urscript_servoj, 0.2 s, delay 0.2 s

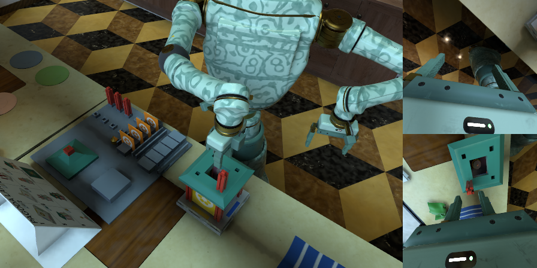R joints 92 0 -66 53 121 -134 33, 574 -21 328, 0 1 -100, -91 41 0, 40. L joints 78 72 -82 131 -132 105 -154, 348 297 218, -1 -1 -100, 0 -100 1, 110. Torso joints 358. Base. Camera 1108 12 1009, -66 -12 -74, -23 97 5
servoj([1.5994, 0.0075, -1.1584, 0.9321, 2.1191, -2.3321, 0.5794]) # right
rq_move(163) # right
servoj([1.3699, 1.2567, -1.4252, 2.2899, -2.3068, 1.8408, -2.6928]) # left
rq_move(0) # left
set_torso([0.358])
set_base([0.000, 0.000, 0.0000])

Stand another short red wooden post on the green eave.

servoj([1.6435, 0.3403, -1.2355, 1.4001, 2.4002, -2.4048, 0.8084]) # right
